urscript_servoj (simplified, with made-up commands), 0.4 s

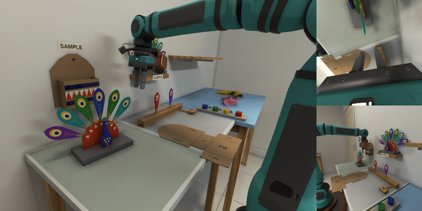R joints 9 -9 102 5 85 88, 567 -62 1022, 3 8 -100, 99 -13 2, 30. Camera 98 458 1150, 55 -78 -29, -81 -59 4
servoj([0.1593, -0.1536, 1.7841, 0.0841, 1.4921, 1.5360])
rq_move(187)

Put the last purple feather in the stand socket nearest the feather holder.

servoj([0.2903, -0.1477, 1.7880, -0.1250, 1.4112, 1.3926])
